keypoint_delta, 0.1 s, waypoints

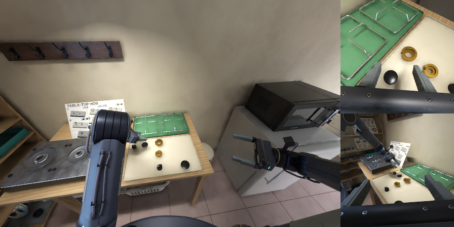R 283 412 300, -90 12 43, 43 -3 90, 110. L -192 596 519, 54 69 49, 67 0 -74, 64. Base. Camera 726, 0 61 79, 100 0 0

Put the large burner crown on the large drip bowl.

R500500500500500500500500500 L554511529511499464526500490 B501499500
